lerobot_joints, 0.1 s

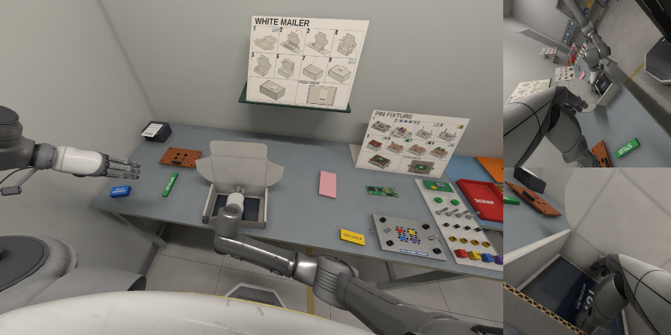R joints 24 -1 -75 84 -23 -81 81, 475 150 821, 14 1 -99, 99 6 14, 104, tips 8 -17 131, 25 127 125, 6 122 127, -11 128 122. L joints 53 122 -81 125 156 -31 -121, 396 501 1098, 47 7 -88, -14 99 0, 104, tips 9 10 133, 25 -111 135, 7 -113 135, -11 -113 132. Torso joints 855. Base. Head 10 50. Camera 129 17 1549, 63 11 -77, 17 -99 0
{"right_j1.pos": 23.7, "right_j2.pos": -0.7, "right_j3.pos": -74.9, "right_j4.pos": 84.3, "right_j5.pos": -22.7, "right_j6.pos": -80.9, "right_j7.pos": 81.2, "right_grip.pos": 100, "right_thumb_x.pos": 7.9, "right_thumb_y.pos": -16.6, "right_thumb_z.pos": 130.5, "right_index_x.pos": 25.0, "right_index_y.pos": 127.0, "right_index_z.pos": 125.1, "right_middle_x.pos": 6.4, "right_middle_y.pos": 122.2, "right_middle_z.pos": 126.8, "right_ring_x.pos": -11.0, "right_ring_y.pos": 128.1, "right_ring_z.pos": 122.2, "left_j1.pos": 53.1, "left_j2.pos": 122.1, "left_j3.pos": -81.2, "left_j4.pos": 124.7, "left_j5.pos": 156.3, "left_j6.pos": -30.8, "left_j7.pos": -121.1, "left_grip.pos": 100, "left_thumb_x.pos": 8.7, "left_thumb_y.pos": 10.1, "left_thumb_z.pos": 133.0, "left_index_x.pos": 24.7, "left_index_y.pos": -111.3, "left_index_z.pos": 135.2, "left_middle_x.pos": 6.8, "left_middle_y.pos": -112.6, "left_middle_z.pos": 135.2, "left_ring_x.pos": -11.2, "left_ring_y.pos": -113.1, "left_ring_z.pos": 131.6, "t1.pos": 855.2, "forward.pos": 0.0, "left.pos": 0.0, "turn_left.pos": 0.0, "pan.pos": 9.7, "tilt.pos": 50.4}

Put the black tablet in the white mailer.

{"right_j1.pos": 23.6, "right_j2.pos": -0.6, "right_j3.pos": -75.0, "right_j4.pos": 84.4, "right_j5.pos": -23.0, "right_j6.pos": -80.9, "right_j7.pos": 81.3, "right_grip.pos": 100, "right_thumb_x.pos": 5.9, "right_thumb_y.pos": -30.6, "right_thumb_z.pos": 123.5, "right_index_x.pos": 25.0, "right_index_y.pos": 127.0, "right_index_z.pos": 126.1, "right_middle_x.pos": 6.4, "right_middle_y.pos": 131.2, "right_middle_z.pos": 124.8, "right_ring_x.pos": -10.9, "right_ring_y.pos": 128.7, "right_ring_z.pos": 121.7, "left_j1.pos": 53.1, "left_j2.pos": 122.1, "left_j3.pos": -81.2, "left_j4.pos": 124.8, "left_j5.pos": 156.2, "left_j6.pos": -30.7, "left_j7.pos": -121.1, "left_grip.pos": 100, "left_thumb_x.pos": 8.6, "left_thumb_y.pos": 10.2, "left_thumb_z.pos": 132.9, "left_index_x.pos": 24.1, "left_index_y.pos": -112.2, "left_index_z.pos": 134.7, "left_middle_x.pos": 6.7, "left_middle_y.pos": -112.3, "left_middle_z.pos": 135.2, "left_ring_x.pos": -11.2, "left_ring_y.pos": -113.2, "left_ring_z.pos": 131.5, "t1.pos": 855.2, "forward.pos": -0.1, "left.pos": 0.0, "turn_left.pos": 0.0, "pan.pos": 9.8, "tilt.pos": 50.3}
